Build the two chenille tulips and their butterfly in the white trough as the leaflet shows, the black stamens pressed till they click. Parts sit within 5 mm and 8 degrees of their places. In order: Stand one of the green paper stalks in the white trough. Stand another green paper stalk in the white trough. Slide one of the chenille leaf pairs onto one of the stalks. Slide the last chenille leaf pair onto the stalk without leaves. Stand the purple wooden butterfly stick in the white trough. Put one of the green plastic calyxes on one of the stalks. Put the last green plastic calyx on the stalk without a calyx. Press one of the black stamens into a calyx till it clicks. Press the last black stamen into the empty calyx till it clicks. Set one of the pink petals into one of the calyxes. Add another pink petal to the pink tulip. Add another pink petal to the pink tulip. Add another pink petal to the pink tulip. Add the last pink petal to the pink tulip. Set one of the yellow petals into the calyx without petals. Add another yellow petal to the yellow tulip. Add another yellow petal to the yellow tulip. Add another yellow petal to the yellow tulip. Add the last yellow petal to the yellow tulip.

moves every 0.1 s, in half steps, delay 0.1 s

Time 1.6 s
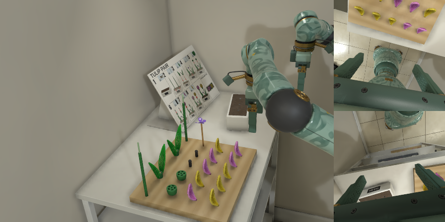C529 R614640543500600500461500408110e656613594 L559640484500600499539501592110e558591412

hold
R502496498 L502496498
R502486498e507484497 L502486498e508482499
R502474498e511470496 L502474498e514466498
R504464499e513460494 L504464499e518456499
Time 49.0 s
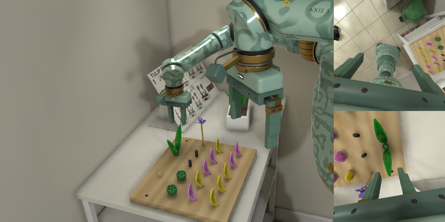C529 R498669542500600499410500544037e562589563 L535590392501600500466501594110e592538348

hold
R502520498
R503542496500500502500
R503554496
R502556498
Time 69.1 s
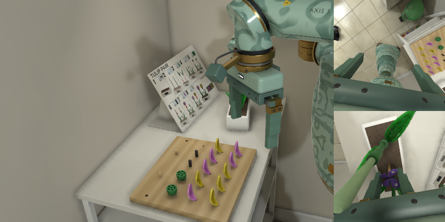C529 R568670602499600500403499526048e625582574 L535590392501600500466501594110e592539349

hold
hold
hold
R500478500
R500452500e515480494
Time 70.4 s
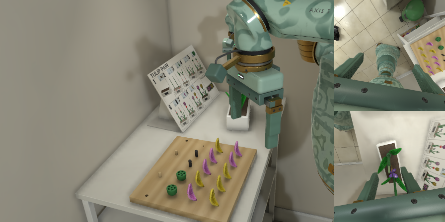C529 R562637585499600501404499528050e631566570 L535590392501600499466501594110e592539349

R459492396498504500500e469510513
R456502397498504500500e457514517
R454510399498504500500e442518519
R452514399498504500500e430520519
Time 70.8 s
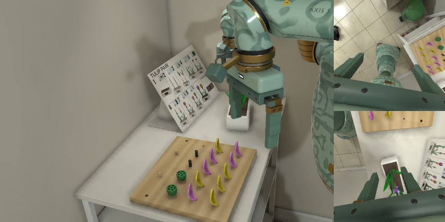C529 R554635562500600500405499531050e625567572 L535590392501600499466501594110e592539349

R450520400500504500500e418526519
R450524402500504502500e407532513
R447528404500504502500e399534507
R445530407
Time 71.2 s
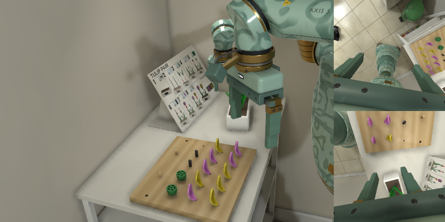C529 R543640541500600500406500534050e607572575 L535590392501600499466501594110e592539349

R442534409498504500500
R442536411
R442538413500504502500
R441540415
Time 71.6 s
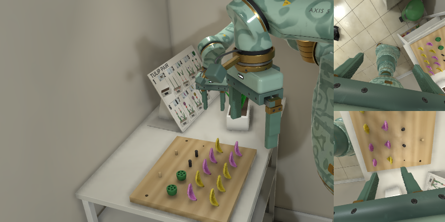C529 R530648521501600500407501536050e582581573 L535590392501600499466501594110e592539349

R439542417500502502500
R436544420500504502500
R438546423500504502500e419538440
R436550424500504502500
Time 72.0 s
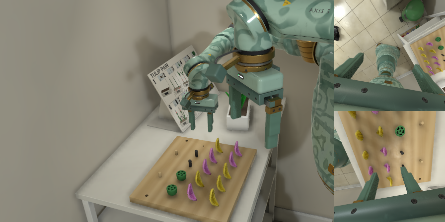C529 R517657504501600500408500539050e561591562 L535590392501600499466501594110e592539349

R433550428
R435554428500502500500
R434558432500502502500
R436560436500504502500
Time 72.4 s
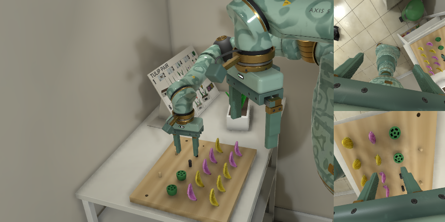C529 R502669487501600500409501541050e545600546 L535590392501600499466501594110e592539349

R441560443
R449560453500502502500
R465550470
R480536486
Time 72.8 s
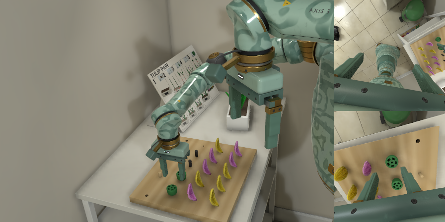C529 R490682475501600500410501543050e537608528 L535590392501600499466501594110e592539349

R492518499
hold
R500500502
hold
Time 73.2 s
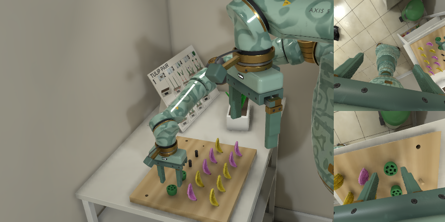C529 R488686475500600500410500543050e536611524 L535590392501600499466501594110e592539349

R500502500
R502514502
R501528506498500502500
R499536506
R499538504498502502500
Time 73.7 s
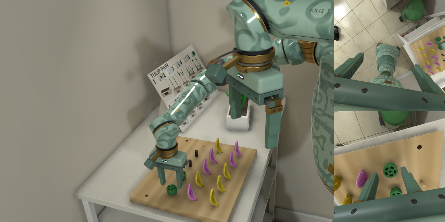C529 R488689475500600499410500543050e536612524 L535590392501600500466501594110e592539349

R500530500
R500520500
R500508500
hold
